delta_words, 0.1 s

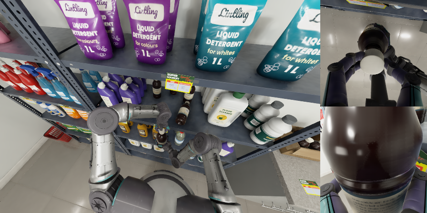R -1 650 278, -59 3 80, 80 1 59, 50, tips 0 -30 94, 8 31 96, -8 31 96. L 11 537 269, 0 100 0, 98 0 -20, 22, tips 0 17 95, 8 -16 96, -8 -18 97. Camera 631, 0 78 63, 100 0 0

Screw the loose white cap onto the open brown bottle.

R up 1 tipaway 0 close 15t500535489i500466490m500466490 L down 5 near 1 close 15t500469480i500527486m500531483
